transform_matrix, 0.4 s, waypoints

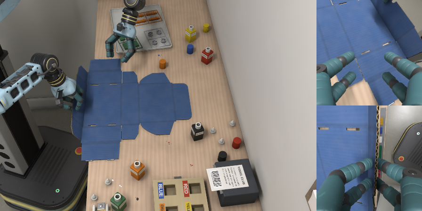R 316 -34 871, 29 12 -95, -88 -36 -31, 0, tips 19 0 129, 19 12 129, -19 12 130, -19 -1 130. L 382 203 919, -11 -65 -75, -99 7 9, 44, tips 19 30 131, 19 -30 131, -19 -30 131, -19 30 131. Base. Camera 869 -771 1903, -20 61 -77, 95 31 0
right matrix: 0.381 -0.878 0.290 0.316 -0.925 -0.361 0.121 -0.034 -0.002 -0.314 -0.950 0.871; gripper: 0.000; thumb: 0.019 0.000 0.129; index: 0.019 0.012 0.129; middle: -0.019 0.012 0.130; ring: -0.019 -0.001 0.130
left matrix: 0.006 -0.993 -0.114 0.382 -0.754 0.070 -0.653 0.203 0.657 0.090 -0.749 0.919; gripper: 0.044; thumb: 0.019 0.030 0.131; index: 0.019 -0.030 0.131; middle: -0.019 -0.030 0.131; ring: -0.019 0.030 0.131
base: 0.000 0.000 0.000

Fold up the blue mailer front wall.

right matrix: 0.381 -0.794 0.474 0.307 -0.925 -0.327 0.196 -0.038 -0.001 -0.513 -0.859 0.856; thumb: 0.019 0.017 0.118; index: 0.019 -0.018 0.111; middle: -0.019 -0.022 0.109; ring: -0.019 0.029 0.107
left matrix: 0.342 -0.938 -0.055 0.392 -0.611 -0.177 -0.772 0.234 0.714 0.297 -0.634 0.928
